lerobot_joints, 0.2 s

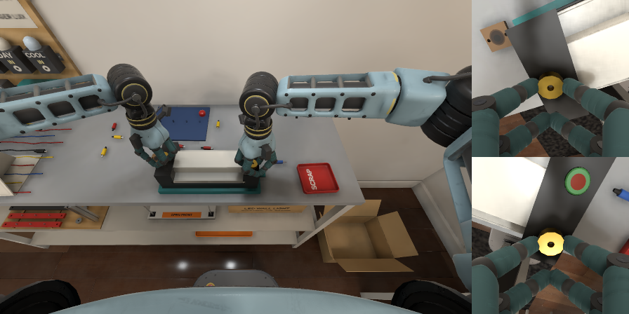R joints 96 26 -102 104 -82 84 -37, 402 -53 911, -10 -5 -99, 40 -92 0, 19, tips 18 -17 130, 19 18 131, -19 5 127, -19 -6 127. L joints 95 53 -101 110 -86 87 -56, 430 214 912, -10 4 -99, -37 -93 0, 19, tips 19 17 131, 19 -18 131, -19 -5 127, -19 5 127. Torso joints 673. Base. Head 0 55. Camera 126 1 1362, 57 0 -82, 0 -100 0
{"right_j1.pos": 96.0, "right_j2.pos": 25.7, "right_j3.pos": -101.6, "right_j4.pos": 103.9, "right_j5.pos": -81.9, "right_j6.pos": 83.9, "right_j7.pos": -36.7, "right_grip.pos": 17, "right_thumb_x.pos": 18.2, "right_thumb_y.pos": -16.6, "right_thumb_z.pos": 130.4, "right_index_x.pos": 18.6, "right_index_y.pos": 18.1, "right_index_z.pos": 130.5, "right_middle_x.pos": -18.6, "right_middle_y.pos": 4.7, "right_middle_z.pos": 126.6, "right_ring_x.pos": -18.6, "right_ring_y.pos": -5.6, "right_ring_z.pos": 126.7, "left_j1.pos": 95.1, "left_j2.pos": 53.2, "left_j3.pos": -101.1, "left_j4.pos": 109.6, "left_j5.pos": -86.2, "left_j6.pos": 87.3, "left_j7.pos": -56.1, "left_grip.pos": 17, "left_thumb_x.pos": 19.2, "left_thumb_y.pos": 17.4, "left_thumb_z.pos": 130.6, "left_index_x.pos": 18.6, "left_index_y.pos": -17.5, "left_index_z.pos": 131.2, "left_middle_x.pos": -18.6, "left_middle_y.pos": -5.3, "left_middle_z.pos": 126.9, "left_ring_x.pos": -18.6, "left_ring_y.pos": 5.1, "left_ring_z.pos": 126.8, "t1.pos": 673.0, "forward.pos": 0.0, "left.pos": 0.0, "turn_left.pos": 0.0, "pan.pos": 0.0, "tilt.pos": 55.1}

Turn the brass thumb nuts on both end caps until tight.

{"right_j1.pos": 96.1, "right_j2.pos": 26.0, "right_j3.pos": -101.6, "right_j4.pos": 104.1, "right_j5.pos": -81.8, "right_j6.pos": 83.1, "right_j7.pos": -27.4, "right_grip.pos": 3, "right_thumb_x.pos": 18.3, "right_thumb_y.pos": 4.0, "right_thumb_z.pos": 120.3, "right_index_x.pos": 18.6, "right_index_y.pos": -13.4, "right_index_z.pos": 113.6, "right_middle_x.pos": -18.6, "right_middle_y.pos": -13.3, "right_middle_z.pos": 115.5, "right_ring_x.pos": -18.6, "right_ring_y.pos": 12.7, "right_ring_z.pos": 114.7, "left_j1.pos": 95.1, "left_j2.pos": 53.3, "left_j3.pos": -101.1, "left_j4.pos": 109.6, "left_j5.pos": -86.3, "left_j6.pos": 87.3, "left_j7.pos": -56.3, "left_grip.pos": 4, "left_thumb_x.pos": 19.2, "left_thumb_y.pos": 11.4, "left_thumb_z.pos": 128.6, "left_index_x.pos": 18.6, "left_index_y.pos": -8.5, "left_index_z.pos": 128.2, "left_middle_x.pos": -18.6, "left_middle_y.pos": -0.3, "left_middle_z.pos": 124.9, "left_ring_x.pos": -18.6, "left_ring_y.pos": 0.1, "left_ring_z.pos": 124.8, "t1.pos": 673.1, "forward.pos": 0.0, "left.pos": 0.0, "turn_left.pos": 0.0, "pan.pos": 0.1, "tilt.pos": 55.1}
